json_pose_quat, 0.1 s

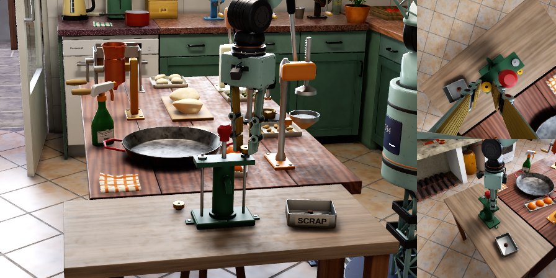R 763 434 980, 0 0 -100, 70 -71 0, 33. Camera 1190 2127 1562, -18 -93 -31, -98 18 1
{"arm": {"position": [0.763, 0.434, 0.980], "rotation": [0.002, -0.925, -0.380, 0.000], "gripper": 0.033}}

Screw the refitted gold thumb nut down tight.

{"arm": {"position": [0.763, 0.433, 0.980], "rotation": [0.002, -0.952, -0.306, 0.000], "gripper": 0.012}}
